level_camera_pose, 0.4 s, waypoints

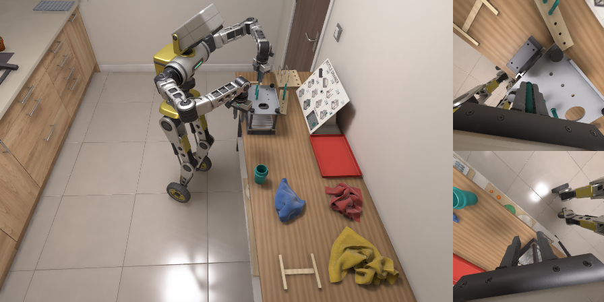R 95 1011 1099, 0 100 0, -83 0 55, 33. L 227 1014 1443, 0 100 0, 52 0 -85, 11. Base. Camera 1238, 2 76 65, 100 -3 0
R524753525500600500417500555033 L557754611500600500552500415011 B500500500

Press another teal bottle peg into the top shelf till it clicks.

L551756603500600500552500414000
